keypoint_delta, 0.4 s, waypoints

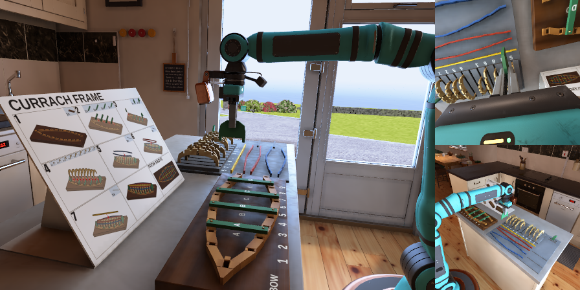R 53 147 912, 0 100 1, -21 1 -98, 5. Camera 309, 1 23 97, 100 -3 0

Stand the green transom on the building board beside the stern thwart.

R538528397501501493503500502
